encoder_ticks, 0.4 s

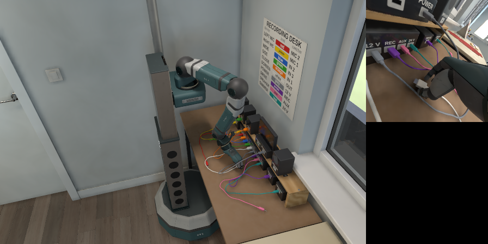R joints 58 86 120 -65 20, 266 -279 15, 20 6 -98, 29 -96 0, 15, tips 15 26 124, 15 68 125, 7 44 74. Torso joints 804. Base. Camera -186 -1339 1219, 11 79 -60, 97 -21 -9
2706,3023,3415,1314,2272,15,15,26,124,15,68,125,7,44,74,804,0,0,2048

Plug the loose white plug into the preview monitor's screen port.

2705,3026,3411,1314,2272,0,15,31,124,15,64,125,7,44,74,803,0,0,2048
